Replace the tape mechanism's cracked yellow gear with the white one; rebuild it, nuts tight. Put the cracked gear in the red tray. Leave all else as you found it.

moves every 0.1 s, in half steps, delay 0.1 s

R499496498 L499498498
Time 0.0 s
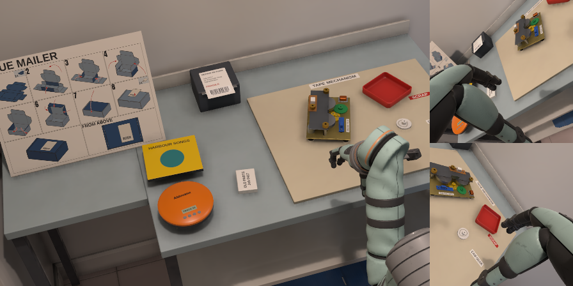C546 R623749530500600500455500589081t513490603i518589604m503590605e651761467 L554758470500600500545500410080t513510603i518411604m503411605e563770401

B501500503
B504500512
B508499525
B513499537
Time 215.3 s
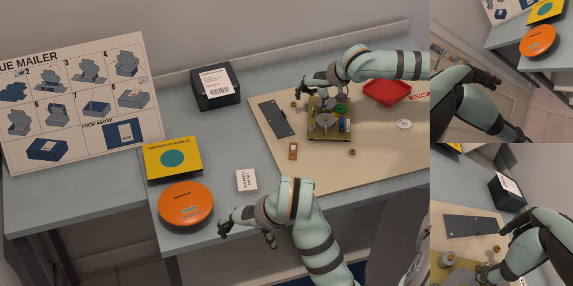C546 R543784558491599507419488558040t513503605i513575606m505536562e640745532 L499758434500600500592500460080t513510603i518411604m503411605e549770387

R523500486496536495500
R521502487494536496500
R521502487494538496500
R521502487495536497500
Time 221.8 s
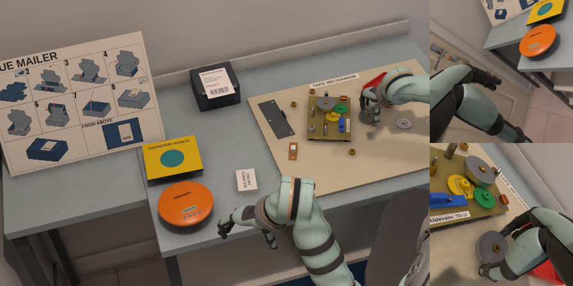C546 R583801560500600500467499594031t513510605i513569606m505537553e660750513 L499758434500600500592500460080t513510603i518411604m503411605e549770387

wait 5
Rt500511499
R501498497t500505500i501495500
R501502496t500499500i500501500
hold
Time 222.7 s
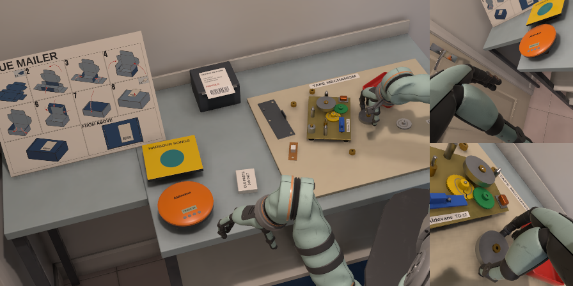C546 R582801561500600501467499594031t513510605i513569606m505537553e660750513 L499758434500600500592500460080t513510603i518411604m503411605e549770388

Rt501498500i500501500
R501502497500500500500t501496500i500501500
Rt501494500i500502500
Rt501492500i500505500m500499504
Rt501491500m500500505
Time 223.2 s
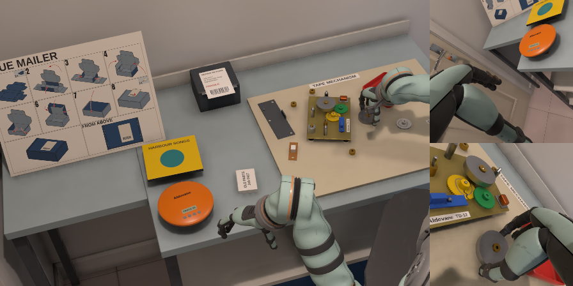C546 R582801561500600500467500594032t513509604i513572606m505537553e660750513 L499758434500600500592500460080t513510603i518411604m503411605e549770387

Rt500491500i500505500m500500505
Rt500491500i500501500m500500505
R501498496t500492499m500500504
R501492496t500493499i500499500m500500503
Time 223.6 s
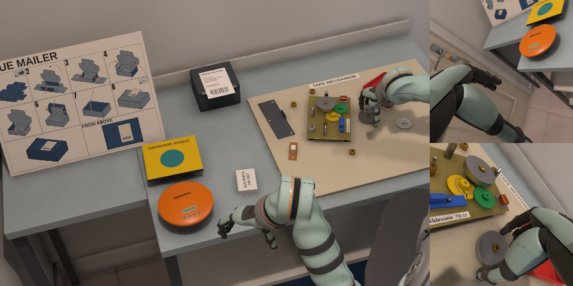C546 R582801561500600500467500594040t513505605i513577606m505537559e660750513 L499758434500600500592500460080t513510603i518411604m503411605e549770388

R501480496500498500500t500498500i500500499
R499472498500494500500t500507501i500496501
R496460499500488500500t500513501i500492501m500500497
R490448501500482500500t500501500i500499500m500500501
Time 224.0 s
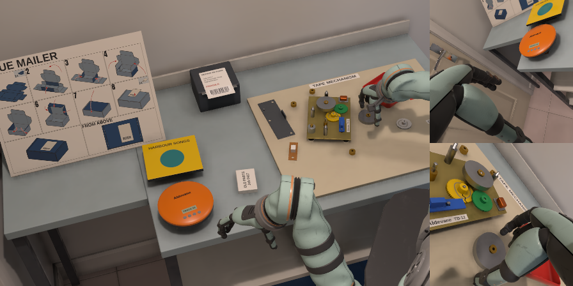C546 R582798560500600500465500594044t513500605i513576605m505537562e661749514 L499758434500600500592500460080t513510603i518411604m503411605e549770388

R473442507500476500500t500501500i500497499m500499500
R450442515500470500500t500497499i500504499m500500502
R432458518500466500500
R421478522500466500500
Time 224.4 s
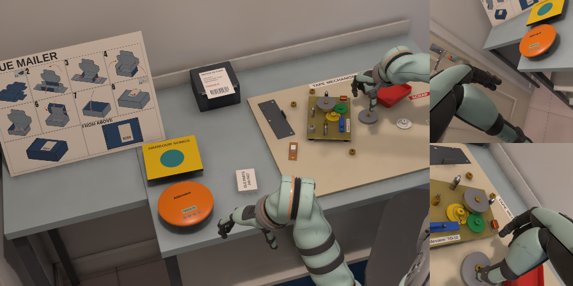C546 R576787562500600500449500586037t513505605i513572605m505536562e660742522 L499758434500600500592500460080t513510603i518411604m503411605e549770388

R421492522501468502500t500499500
R429500520501472502500
R448508513501478502500
R468514506501484502500
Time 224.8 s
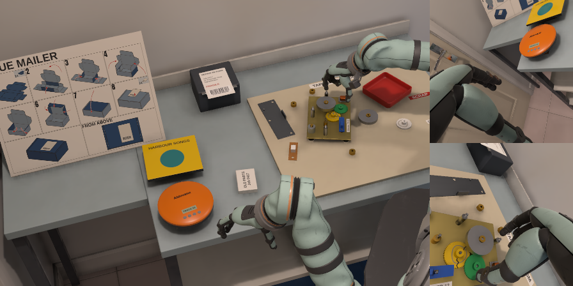C546 R559785567500600500430500571040t513504604i513575605m505537562e648740532 L499758434500600500592500460080t513510603i518411604m503411605e549770387

R484510503500490500500
R496502499
hold
hold
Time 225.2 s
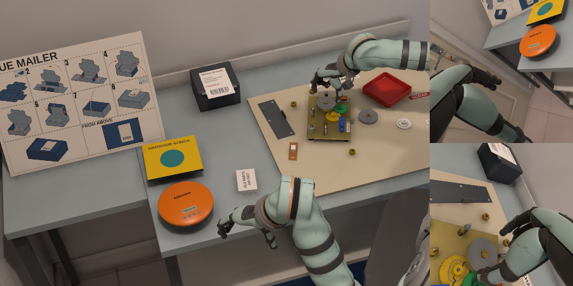C546 R555788569500600500424500565040t513503604i513575605m505537562e644740534 L499758434500600500592500460080t513510603i518411604m503411605e550770387

R501498497
R501508497
R501518497501502502500
R501522497
R501520497
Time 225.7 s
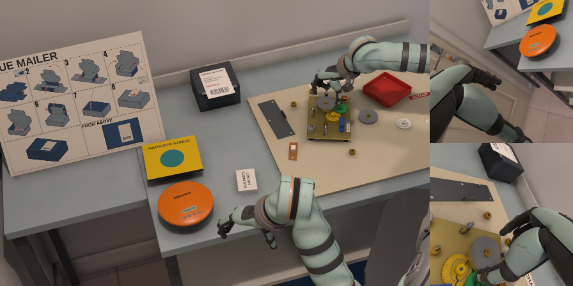C546 R555790569500600500425500566040t513503604i513575605m505537562e644742533 L499758434500600500592500460080t513510603i518411604m503411605e550770387

R501516497
R502510499
hold
hold
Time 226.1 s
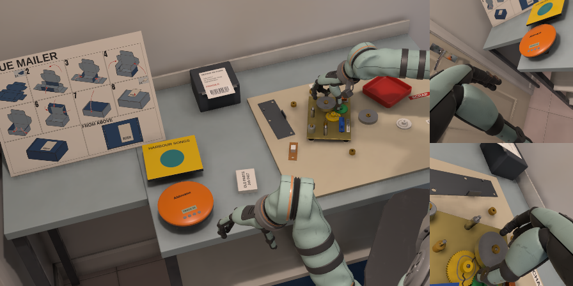C546 R555795569499600500425499566040t513503604i513575605m505537562e643744532 L499758434500600500592500460080t513510603i518411604m503411605e550770388

hold
Rt500505500i500495500
R501496496
Rt500505500i500495500
Rt500504500i500495500
Rt500504500i500499500
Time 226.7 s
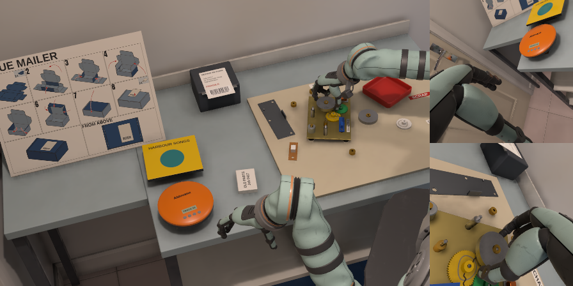C546 R555795569499600500425499566034t513508604i513570605m505537562e643744532 L499758434500600500592500460080t513510603i518411604m503411605e550770388

Rt500501500i500498500
Rt500505500i500494500m500500499
Rt501509499i501489499m500500497
Rt501510499i501489499
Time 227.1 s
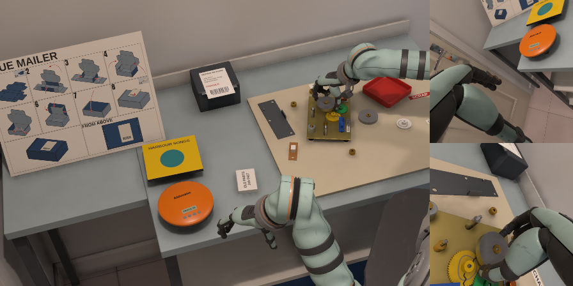C546 R555795569499600500425499566032t513509604i513570605m505537562e643744532 L499758434500600500592500460080t513510603i518411604m503411605e550770387

Rt501512499i501488499m500500497
Ri501488499m500500497
R501492497
R501488497m500500497
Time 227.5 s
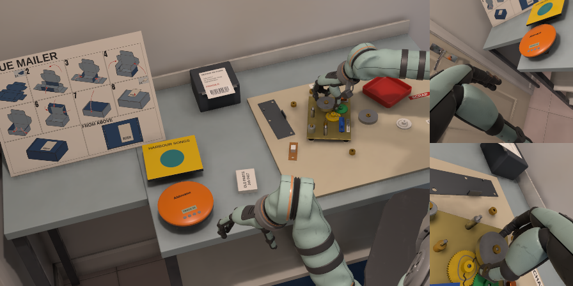C546 R555795569499600500425499566031t513510604i513568605m505537558e643744532 L499758434500600500592500460080t513510603i518411604m503411605e550770387

R501484497
R501482497
R501480497m500500498
R501480497
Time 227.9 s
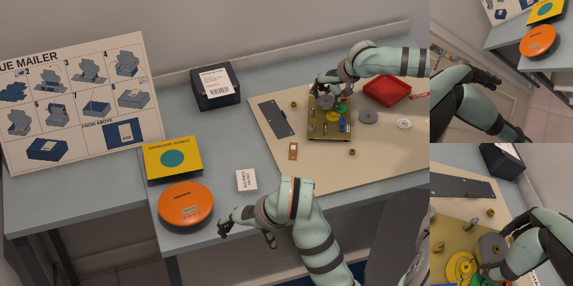C546 R555792569499600500425499566031t513510604i513568605m505537556e644743532 L499758434500600500592500460080t513510603i518411604m503411605e550770387

hold
Rm500501498
hold
hold
R501486497500496500500
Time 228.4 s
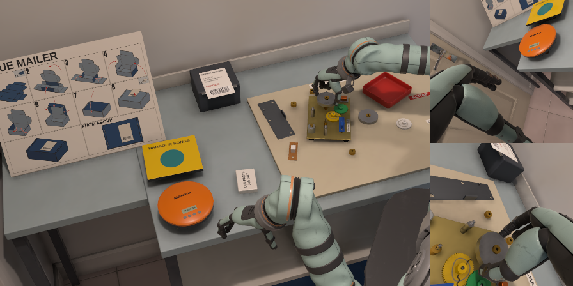C546 R555790569499600500425499566031t513509604i513568605m505538553e644742533 L499758434500600500592500460080t513510603i518411604m503411605e550770387

R503476501500492500500
R511474513500484500500
R520480523500476500500
R525486532500470500500
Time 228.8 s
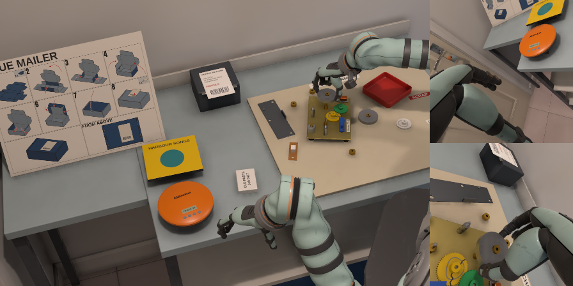C546 R556787570499600500420500561031t513509604i513568605m505538553e645738535 L499758434500600500592500460080t513510603i518411604m503411605e550770387

R527488537500468500500
R530492540500466500500
R530494540502466499500
R528500539502466499500
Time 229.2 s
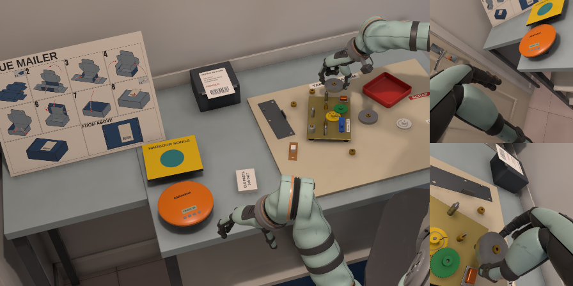C546 R562786579500600499408500540031t513509604i513568605m505538553e648729539 L499758434500600500592500460080t513510603i518411604m503411605e550770387

R527508537502466499500
R526518533502466499500
R522528527502466499500
R515534518500466500500
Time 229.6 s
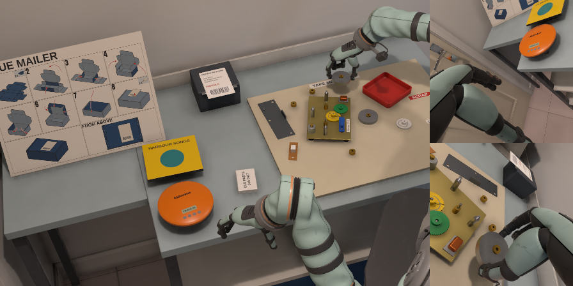C546 R567788588500600500401500515031t513509604i513568605m505538553e645730540 L499758434500600500592500460080t513510603i518411604m503411605e549770387

R510536511500468500500
R506532504502474499500
R504524501501480497500
R501516497501486497500
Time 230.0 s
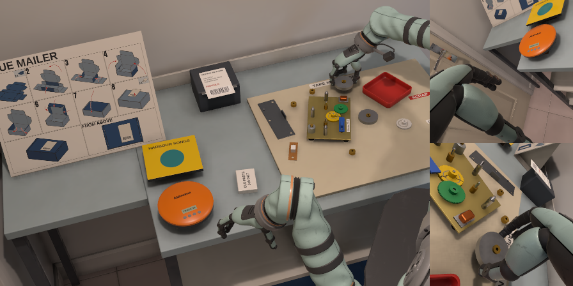C546 R570797591499600500400499492031t513509604i513568605m505538553e636736540 L499758434500600500592500460080t513510603i518411604m503411605e550770387

R501510497502492499500
R501506497
R501506497500498500500
hold
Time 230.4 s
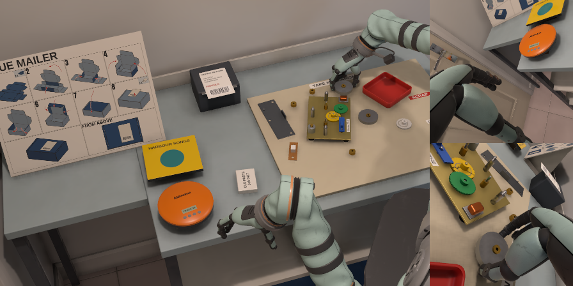C546 R570801591500600500401500485031t513509604i513568605m505538553e632738540 L499758434500600500592500460080t513510603i518411604m503411605e550770387

hold
R501498497t501509499i501491499
Rt500503500i500497500
Rt500499500i500501500
Rt500499500i500502500
Rt500499500i500503500
Rt500498500i500503500
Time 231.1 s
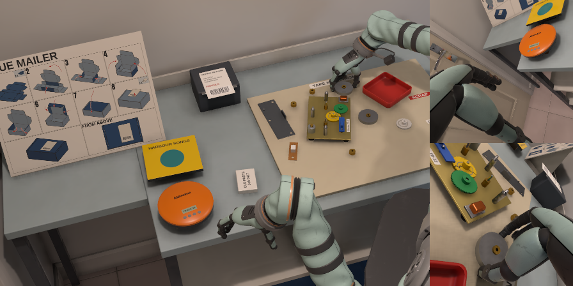C546 R570801591500600500401500484034t513507604i513569605m505538553e632738540 L499758434500600500592500460080t513510603i518411604m503411605e549770387

Rt500495500i500507500m500500501
Ri500508500m500499505
Rt500498500i500509500
Ri500507500m500500505
R499496498m500500505
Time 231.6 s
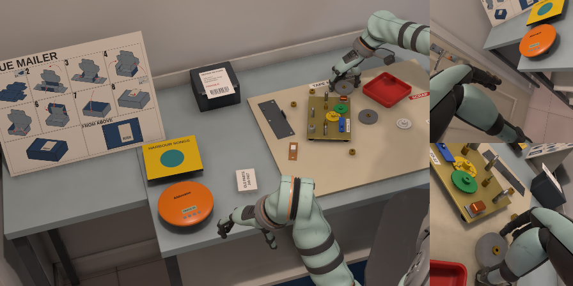C546 R570801591500600500401500484041t513503604i513575605m505537557e632738540 L499758434500600500592500460080t513510603i518411604m503411605e549770387

R499488498
R501480497t500504500i500497500m500499503
R503470497t500508500i500491500m500499500
R501466496t500499500i500497500m500500501
